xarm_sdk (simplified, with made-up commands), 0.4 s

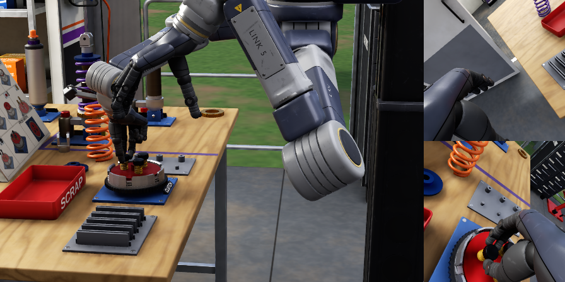R 503 -112 90, 0 0 -100, -10 -99 0, 20, tips 14 29 124, 25 64 125, 7 64 125, -9 40 61, -21 40 55. L 305 370 328, 0 0 -100, -100 0 0, 96, tips 15 12 123, 21 -106 124, 4 -106 125, -13 -107 122, -28 -104 102. Base. Camera 61 1433 603, 14 -95 -29, -99 -15 -1
right.set_servo_cartesian([503.2, -112.4, 90.1, 179.7, 0.2, -5.9])
right.set_gripper_position(174)
right.move_thumb(13.6, 29.2, 123.7)
right.move_index(24.5, 63.7, 125.5)
right.move_middle(6.5, 63.9, 125.4)
right.move_ring(-9.4, 40.2, 61.0)
right.move_little(-21.4, 39.9, 54.9)
left.set_servo_cartesian([305.0, 369.6, 327.8, 179.8, -0.2, -90.0])
left.set_gripper_position(850)
left.move_thumb(15.0, 12.0, 123.1)
left.move_index(21.1, -105.7, 124.2)
left.move_middle(4.0, -106.2, 125.3)
left.move_ring(-12.5, -106.9, 121.5)
left.move_little(-28.1, -104.4, 102.2)
base.move(0.0, 0.0, 0.0)

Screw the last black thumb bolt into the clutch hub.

right.set_servo_cartesian([503.0, -113.1, 90.9, 179.7, 0.3, 32.2])
right.set_gripper_position(228)
right.move_thumb(13.6, 26.2, 123.7)
right.move_index(24.5, 66.7, 125.5)
right.move_middle(6.5, 67.5, 124.3)
right.move_ring(-9.5, 40.3, 61.7)
right.move_little(-21.1, 39.9, 55.2)
left.set_servo_cartesian([304.9, 369.6, 328.0, 179.9, -0.1, -90.0])
